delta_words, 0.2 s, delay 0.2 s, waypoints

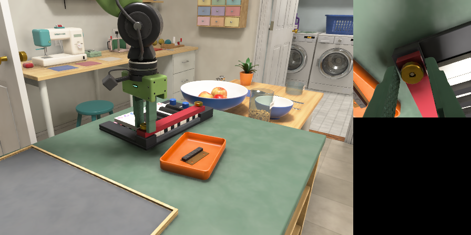R -74 271 597, 0 100 0, -70 0 72, 35. Camera 1158, 0 37 93, 100 -1 0

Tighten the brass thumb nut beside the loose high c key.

R up 3 tipaway 0
